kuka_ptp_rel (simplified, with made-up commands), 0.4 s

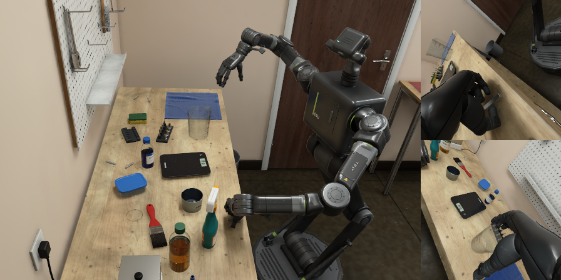R joints 58 99 -30 123 102 -74 13, 333 -378 475, 0 0 -100, 95 30 0, 96, tips 15 -12 123, 21 106 124, 4 106 125, -13 107 122, -28 104 102. L joints 59 32 -63 59 102 -80 -109, 523 174 153, 21 -13 -97, 51 86 0, 13, tips 17 -27 106, 18 -67 107, 6 -44 75, -10 -40 66, -21 -39 59. Torso joints 389. Base. Camera 1015 1113 1242, -31 -77 -56, -94 33 5

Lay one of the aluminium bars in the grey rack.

R: PTP_REL {A1 -0.03, A2 -0.14, A3 0.08, A4 -0.04, A5 -0.09, A6 -0.11, A7 0.06}
L: PTP_REL {A1 -0.09, A2 -0.33, A3 0.14, A4 -0.60, A5 -0.16, A6 -0.04, A7 -0.34}
